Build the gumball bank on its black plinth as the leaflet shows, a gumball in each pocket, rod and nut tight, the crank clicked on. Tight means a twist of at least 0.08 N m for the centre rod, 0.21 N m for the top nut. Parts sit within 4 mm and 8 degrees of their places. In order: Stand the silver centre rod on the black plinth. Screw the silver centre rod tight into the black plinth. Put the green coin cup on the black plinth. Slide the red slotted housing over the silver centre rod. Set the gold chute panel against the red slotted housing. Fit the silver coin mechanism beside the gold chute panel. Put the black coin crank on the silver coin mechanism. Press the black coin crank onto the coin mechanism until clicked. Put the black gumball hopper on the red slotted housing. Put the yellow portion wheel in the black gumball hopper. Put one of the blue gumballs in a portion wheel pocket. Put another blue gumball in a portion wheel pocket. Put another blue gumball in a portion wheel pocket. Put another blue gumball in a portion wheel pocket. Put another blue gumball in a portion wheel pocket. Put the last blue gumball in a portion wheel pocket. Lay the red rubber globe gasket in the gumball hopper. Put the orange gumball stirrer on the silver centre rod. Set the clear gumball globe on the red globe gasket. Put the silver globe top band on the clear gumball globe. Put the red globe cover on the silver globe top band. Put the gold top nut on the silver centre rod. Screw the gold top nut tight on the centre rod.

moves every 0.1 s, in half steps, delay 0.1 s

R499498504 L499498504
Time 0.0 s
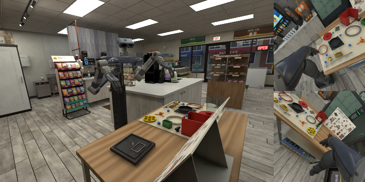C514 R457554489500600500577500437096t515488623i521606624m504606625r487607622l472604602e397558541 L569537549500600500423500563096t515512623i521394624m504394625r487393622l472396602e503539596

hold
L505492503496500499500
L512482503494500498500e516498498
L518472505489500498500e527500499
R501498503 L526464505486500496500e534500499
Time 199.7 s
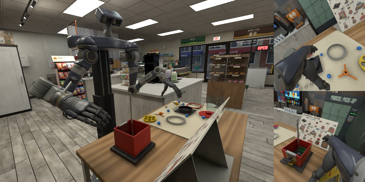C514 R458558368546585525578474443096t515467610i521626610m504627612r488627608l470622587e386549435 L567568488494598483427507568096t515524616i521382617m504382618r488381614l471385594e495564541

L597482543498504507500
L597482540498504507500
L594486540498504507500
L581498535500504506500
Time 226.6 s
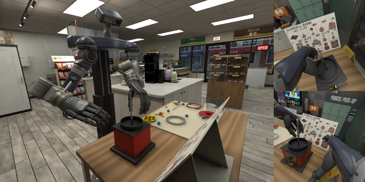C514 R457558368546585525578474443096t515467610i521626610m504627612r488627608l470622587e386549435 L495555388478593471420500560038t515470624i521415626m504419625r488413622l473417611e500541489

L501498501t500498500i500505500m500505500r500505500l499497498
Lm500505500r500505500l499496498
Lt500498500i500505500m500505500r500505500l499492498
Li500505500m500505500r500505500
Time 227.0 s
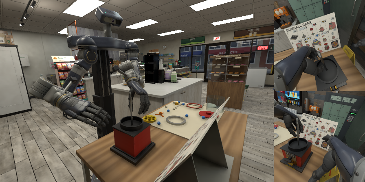C514 R458558368546585525578474443096t515467610i521626610m504627612r488627608l470622587e386549435 L495555387478593471420500560030t515468624i521420625m504425625r488419622l473417611e500541489

Lt500497500i500505500m500505500r500505500
Li500505500m500505500r500505500
Lt500497500i500505500m500505500r500505500
Lt500497500i500505500m500505500r500505500
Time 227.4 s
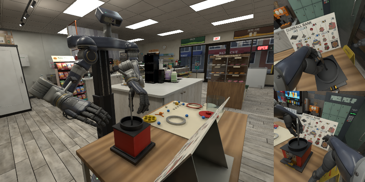C514 R458558368546585525578474443096t515467610i521626610m504627612r488627608l470622587e386549435 L495555387478593471420500560021t515465625i521426625m504432625r488425622l472410609e500541489

Lt500497500i500505500m500505500r500505500
Lt500496500i500505500m500505500r500505500
Lt500496500i500505500m500505500r500505500
Lt500496500i500506500m500505500r500505500
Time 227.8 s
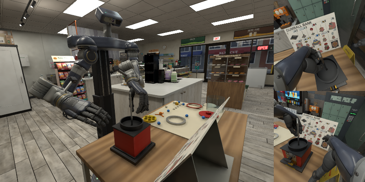C514 R458558368546585525578474443096t515467610i521626610m504627612r488627608l470622587e386549435 L495555387478593471420500560011t515462625i521433626m504438625r488432622l472410609e500541489

Lt500496500i500506500m500505500r500505500
Lt500498500i500507500m500503500r500507500l500503501
L501500504t500514500i500496500m500492500r500497500l501521500
Lt500523500i500486500m500484500r500491500l501512500
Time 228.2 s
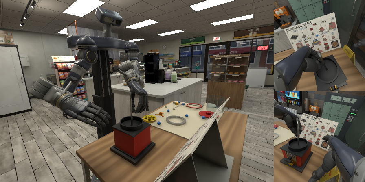C514 R458558368546585525578474443096t515467610i521626610m504627612r488627608l470622587e386549435 L495555387478593471420500560002t515458625i521440626m504443625r488439622l472412610e501541489

L501500507t500528500i500478500m500482500r500478500l500497498
L504502510t500528499i500475500m500474500r500474500l499482498
L505504511t500527499i500474499m500472500r500478501l499479496
L504504513t500525498i500481499m500471499r500478499l500483494
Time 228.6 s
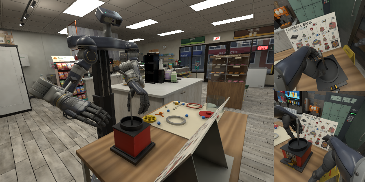C514 R458558368546585525578474443096t515467610i521626610m504627612r488627608l470622587e386549435 L496556388478593471420500560063t515492625i521413626m504416626r488413622l472411609e501542491

L505506514t500524493i500475492m500478495r500477494l500479487
L505508514t501522491i500475487m500478490r500472487l499480486
L505508514t501522485i500477485m500476484r500475485l498482485
L505508514t499516487i500486489r500484489
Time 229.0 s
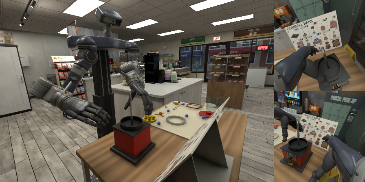C514 R458558368546585525578474443096t515467610i521626610m504627612r488627608l470622587e386549435 L497558391478593471420500560096t515523617i521382616m504384619r488381614l472384594e501544493

L505508514i500492493r500492494l499494494
L507510513r500497497l499496495
L507512513t501501499
L505510511
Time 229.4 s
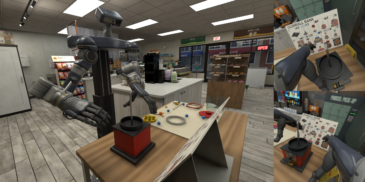C514 R458558368546585525578474443096t515467610i521626610m504627612r488627608l470622587e386549435 L498560393478593471420500560096t514536606i521371607m504370608r488369605l470377586e502546496

L503508509
L501510507
L501510507
L501508504
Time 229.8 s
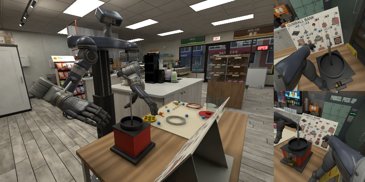C514 R458558368546585525578474443096t515467610i521626610m504627612r488627608l470622587e386549435 L499563394478593471420500560096t515536606i521370607m504370608r487369604l470376585e502548497

L500508503
L500508503
L500506503
L500506503
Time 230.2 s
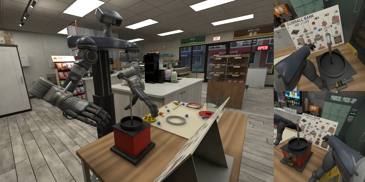C514 R458558368546585525578474443096t515467610i521626610m504627612r488627608l470622587e386549435 L499565394478593471420500560096t515536606i521370607m504370608r487369604l470376585e502548498

L499506504
L499504504
L500502503
hold
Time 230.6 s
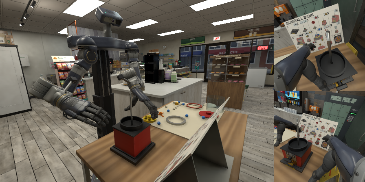C514 R458558368546585525578474443096t515467610i521626610m504627612r488627608l470622587e386549435 L499566394478593471420500560096t515536606i521370607m504370608r487369604l470376585e502548498

L501500504
hold
hold
L500500503
L500510503
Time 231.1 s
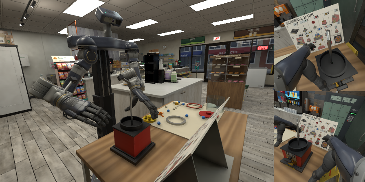C514 R458558368546585525578474443096t515467610i521626610m504627612r488627608l470622587e386549435 L499566394478593471420500560096t515536606i521370607m504370608r487369604l470376585e502549498

L499524504
L499530504
L500530503
L500530503
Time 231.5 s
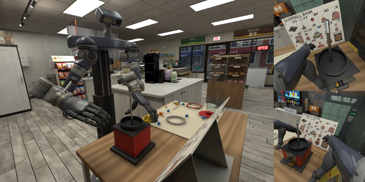C514 R458558368546585525578474443096t515467610i521626610m504627612r488627608l470622587e386549435 L499573394478593471420500560096t515536606i521370607m504370608r487369604l470376585e501550500

L501528504
L503514503
L506502500
L506500497t499500500
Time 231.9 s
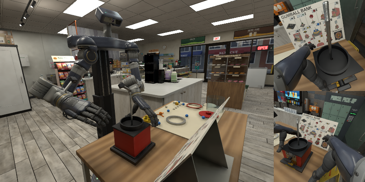C514 R457558368546585525578474443096t515467610i521626610m504627612r488627608l470622587e386549435 L499576394478593471420499560096t516537606i521370607m504370608r487369604l470376585e501551501

L506500497
L504500499
L504498499
L504496499
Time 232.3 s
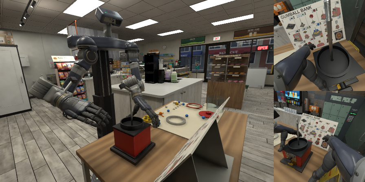C514 R458558368546585525578474443096t515467610i521626610m504627612r488627608l470622587e386549435 L500577393478593471420500560096t515537606i521370607m504370608r487369604l470376585e502550501

hold
L503498503
hold
L500500503
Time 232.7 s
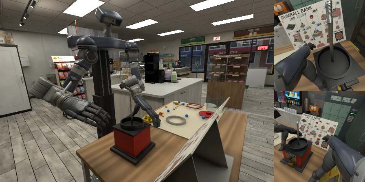C514 R458558368546585525578474443096t515467610i521626610m504627612r488627608l470622587e386549435 L501577393478593471420500560096t515537606i521370607m504370608r487369604l470376585e502550500

hold
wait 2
L496484504499500501500
L496470504497500503500t500499501
L501460496494500503500
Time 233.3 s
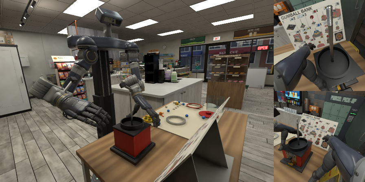C514 R458558368546585525578474443096t515467610i521626610m504627612r488627608l470622587e386549435 L500573393477593470420499560096t515537606i521370607m504370608r487369604l470376585e502550500

L513460485494500503500
L524472474494500506500
L533488465493500507500
L537498461491500506500
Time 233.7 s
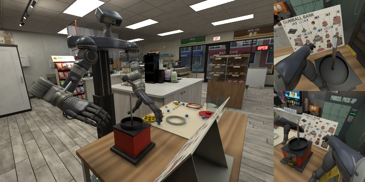C514 R458558368546585525578474443096t515467610i521626610m504627612r488627608l470622587e386549435 L505568387473590466420499560096t515536607i521370607m504370608r488369604l470376585e504546496

L536500462493500504500
L527508471496500504500
L520516481497500503500
L511524492
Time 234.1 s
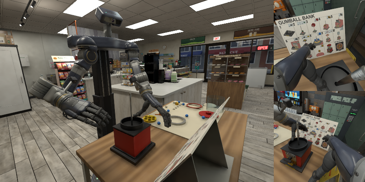C514 R458558368546585525578474443096t515467610i521626610m504627612r488627608l470622587e386549435 L511570379470588464421498561096t515536607i521370607m504370608r488369604l470376585e505543492

L507524499497498500500
L506516506
L505504511
L505500511t499500500
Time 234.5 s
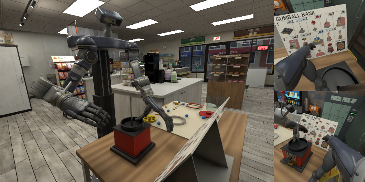C514 R457558368546585525578474443096t515467610i521626610m504627612r488627608l470622587e386549435 L513574379471588462420499560096t517536607i521370607m504370608r488369604l470376585e505543493

L506500509
L506500509t497501499
L506500509
L507500510t496500499
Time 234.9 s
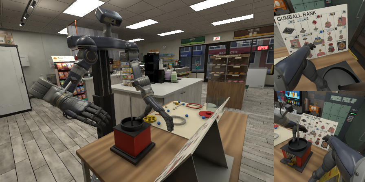C514 R457558368546585525578474443096t515467610i521626610m504627612r488627608l470622587e386549435 L513573380471588462420499560096t518537606i521370607m504370608r488369604l470376585e506544494

L505500511t495500500
Lt494499500
Lt493499501
hold
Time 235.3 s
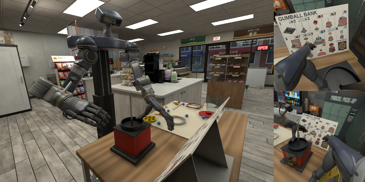C514 R457558368546585525578474443096t515467610i521626610m504627612r488627608l470622587e386549435 L514573381471588462420499559096t518537606i521370607m504370608r488369604l470376585e506544494

Lt492499501
L501500504
L500494506499504499500t492499500
L500484506
L505468511t494499500
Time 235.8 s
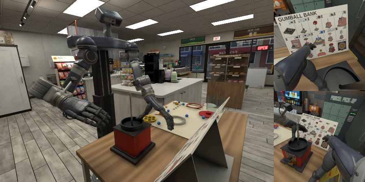C514 R458558368546585525578474443096t515467610i521626610m504627612r488627608l470622587e386549435 L514572381471588463420499560096t514536606i521370607m504370608r488369604l470376585e506544494

L510454519
L510454519t500500499
L508464514t504501500
L504480507t505501500
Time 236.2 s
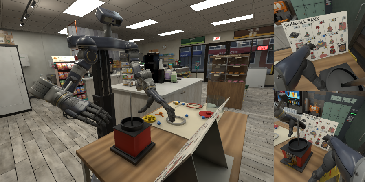C514 R458558368546585525578474443096t515467610i521626610m504627612r488627608l470622587e386549435 L516563384471588462420499561096t511536606i521370607m504370608r488369604l470376585e507544495

hold
hold
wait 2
Lt500498502i500503504m500501501r500502501
Lt501491508i501511510m501507506r499519508l500505505
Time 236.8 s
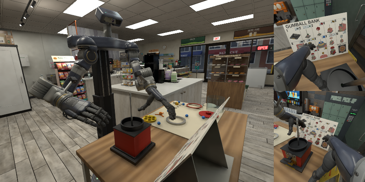C514 R458558368546585525578474443096t515467610i521626610m504627612r488627608l470622587e386549435 L516562384471588463421499561096t515536606i521370607m504370608r488369604l470376585e508544495

Lt503485513i502517514m502515512r500565504l503537521
Lt500480513i502520513m502517513r502581477l507573507
Lt502485509m502515510r503562453l508575471
Lt499490504m501511506l506544457
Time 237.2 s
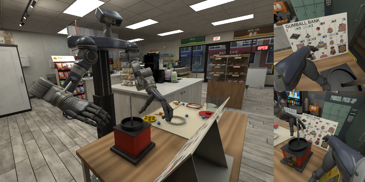C514 R458558368546585525578474443096t515467610i521626610m504627612r488627608l470622587e386549435 L516563384471588463421499561096t516519620i523389622m506386621r488447596l475437602e507544495

Ll502510469
Lt498499500l500500489
Lr500500498l500499496
L500496508t499491501i500507501m500504499r500500499
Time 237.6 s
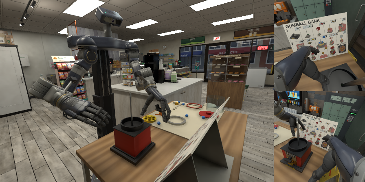C514 R458558368546585525578474443096t515467610i521626610m504627612r488627608l470622587e386549435 L516563384471588463421499561096t515512623i523394624m506394626r490460567l478461561e507544495

L501494527501500499500t500483501i500515501m500512499l501500499
L503492550501498499500t500484501i500514501m500512500
L507492574503496497500t500487500i500512500m500513500
L508490592503496497500t500486500i500512500m500513500
